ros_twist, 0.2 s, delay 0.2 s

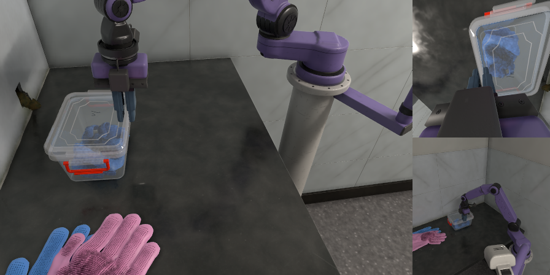R 516 -70 108, 5 0 -100, 88 -47 4, 11. Camera 680 451 495, -44 -62 -65, -83 56 2

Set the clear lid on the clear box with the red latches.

twist: {linear: {x: 0.002, y: -0.001, z: -0.009}, angular: {x: 0.00, y: 0.10, z: 0.00}}
gripper: {position: 0.000}
